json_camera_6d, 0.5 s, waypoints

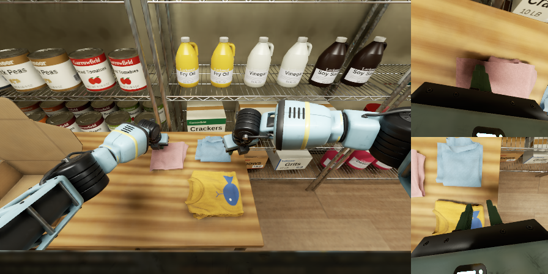R 120 55 637, 0 44 90, 97 -23 11, 32. L -234 52 840, 0 40 91, 100 1 0, 0. Base. Head 0 44. Camera 1439, 0 -72 -69
{"right": {"position": [0.120, 0.055, 0.637], "rotation": [-0.251, -0.872, 0.421, 0.968, -0.226, 0.109], "gripper": 0.032}, "left": {"position": [-0.234, 0.052, 0.840], "rotation": [0.010, -0.915, 0.404, 1.000, 0.010, -0.003], "gripper": 0.000}, "base": [0.000, 0.000, 0.000], "head": [0.001, 0.768]}

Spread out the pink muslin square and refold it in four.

{"right": {"position": [0.120, 0.056, 0.638], "rotation": [-0.251, -0.871, 0.422, 0.968, -0.226, 0.109], "gripper": 0.032}, "left": {"position": [-0.260, 0.046, 0.833], "rotation": [0.007, -0.911, 0.412, 0.999, -0.012, -0.045], "gripper": 0.032}, "base": [0.000, 0.000, 0.000], "head": [0.001, 0.767]}
